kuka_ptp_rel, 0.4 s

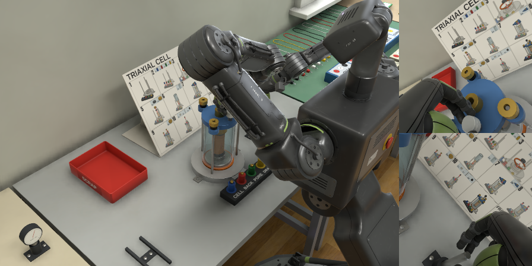R joints 90 55 -95 138 51 -71 70, 387 -132 103, 0 0 -100, 94 34 0, 21, tips 15 29 124, 24 65 126, 7 65 125, -10 40 66, -22 39 59. L joints 144 23 -112 134 96 -78 119, 338 78 238, -2 1 -100, -96 -29 1, 16, tips 15 -30 124, 24 -62 126, 6 -61 125, -10 -43 56, -22 -42 51. Torso joints 364. Base. Camera -287 909 965, 53 -59 -62, -74 -67 1

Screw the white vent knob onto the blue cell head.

R: PTP_REL {A1 0.07, A2 0.07, A3 0.04, A4 0.06, A5 0.10, A6 -0.01, A7 -0.03}
R: GRIP(19.9)
L: PTP_REL {A1 -6.36, A2 18.41, A3 0.95, A4 2.53, A5 -5.24, A6 18.39, A7 -49.95}
L: GRIP(1.5)
